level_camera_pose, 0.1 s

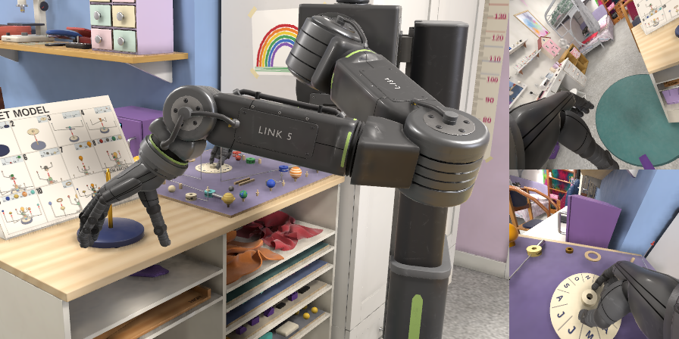R -116 502 1836, -38 90 -21, -47 0 88, 23, tips 13 15 104, 13 64 105, 5 37 62, -8 34 55, -18 32 50. L -164 309 745, 0 100 0, 100 0 -8, 81, tips 13 10 103, 18 -89 104, 3 -90 105, -11 -90 102, -24 -88 86. Base. Camera 525, 1 27 96, 100 -2 0
R471626709462590479453500588023t500500500i500500500m500500500r500500500l500500500 L459577436500600500600500492081t500500500i500500500m500500500r500500500l500500500 B500500500

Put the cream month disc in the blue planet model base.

R471625709461590479453500588022t500502500i500498500
